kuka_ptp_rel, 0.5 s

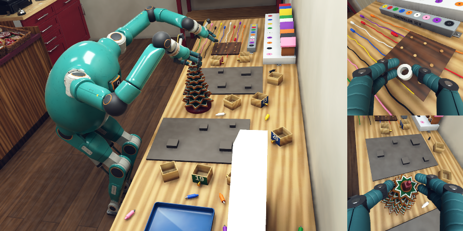R joints 106 63 -33 91 -81 82 -114, 600 -100 229, 32 63 -71, 95 -26 20, 40, tips 0 -29 146, 12 25 146, -12 30 147. L joints 101 97 -69 108 -131 82 -16, 601 512 86, 51 58 -64, 60 -77 -22, 22, tips 0 20 146, 12 -18 146, -12 -20 146. Torso joints 349. Base. Camera 920 -1399 866, -27 79 -56, 96 23 -14

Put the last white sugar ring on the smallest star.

R: PTP_REL {A1 0.59, A2 1.97, A3 1.38, A4 -0.41, A5 2.05, A6 1.97, A7 -0.75}
R: GRIP(52.0)
R: SET_thumb({thumb_x 0.0, thumb_y -3.9, thumb_z 0.0})
R: SET_index({index_x 0.0, index_y 6.6, index_z 0.9})
R: SET_middle({middle_x 0.0, middle_y 2.7, middle_z 0.0})
L: PTP_REL {A1 7.07, A2 -3.91, A3 2.35, A4 9.92, A5 3.67, A6 4.73, A7 -3.69}
L: GRIP(5.6)
L: SET_thumb({thumb_x 0.0, thumb_y -0.9, thumb_z -0.5})
L: SET_index({index_x 0.0, index_y 1.4, index_z 0.0})
L: SET_middle({middle_x 0.0, middle_y 1.8, middle_z -0.2})
SET_torso({t1 0.9})
